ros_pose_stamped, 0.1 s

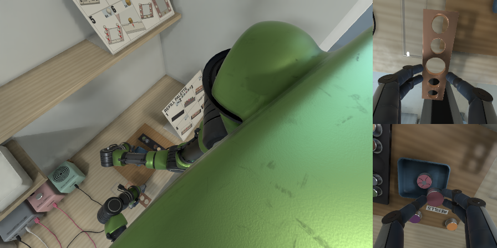R 496 -40 71, -1 2 -100, -38 93 2, 27, tips 0 -23 145, 12 21 146, -12 21 147. L 291 85 85, -1 1 -100, 3 -100 -1, 42, tips 0 30 145, 12 -30 146, -12 -30 146. Base. Camera 71 -51 969, 28 -38 -88, -80 -60 0
right_pose: {position: {x: 0.4964, y: -0.0404, z: 0.0710}, orientation: {x: 0.192, y: -0.981, z: -0.012, w: 0.001}}
right_gripper: {position: 0.0273}
right_thumb: {thumb_x: 0.0000, thumb_y: -0.0234, thumb_z: 0.1451}
right_index: {index_x: 0.0115, index_y: 0.0210, index_z: 0.1461}
right_middle: {middle_x: -0.0115, middle_y: 0.0210, middle_z: 0.1467}
left_pose: {position: {x: 0.2908, y: 0.0848, z: 0.0853}, orientation: {x: -1.000, y: -0.016, z: 0.003, w: 0.004}}
left_gripper: {position: 0.0423}
left_thumb: {thumb_x: 0.0000, thumb_y: 0.0297, thumb_z: 0.1446}
left_index: {index_x: 0.0115, index_y: -0.0297, index_z: 0.1462}
left_middle: {middle_x: -0.0115, middle_y: -0.0296, middle_z: 0.1463}
base: {forward: 0.0000, left: 0.0000, turn_left: 0.000}

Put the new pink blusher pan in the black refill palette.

right_pose: {position: {x: 0.4862, y: -0.1023, z: 0.0734}, orientation: {x: 0.119, y: -0.993, z: -0.006, w: 0.002}}
right_gripper: {position: 0.0123}
right_thumb: {thumb_x: 0.0000, thumb_y: -0.0155, thumb_z: 0.1433}
right_index: {index_x: 0.0115, index_y: 0.0152, index_z: 0.1453}
right_middle: {middle_x: -0.0115, middle_y: 0.0143, middle_z: 0.1449}
left_pose: {position: {x: 0.2910, y: 0.0847, z: 0.0853}, orientation: {x: -1.000, y: -0.016, z: 0.003, w: 0.005}}
left_gripper: {position: 0.0278}
left_thumb: {thumb_x: 0.0000, thumb_y: -0.0014, thumb_z: 0.1326}
left_index: {index_x: 0.0115, index_y: -0.0019, index_z: 0.1363}
left_middle: {middle_x: -0.0115, middle_y: -0.0018, middle_z: 0.1364}
base: {forward: 0.0001, left: -0.0002, turn_left: 0.000}
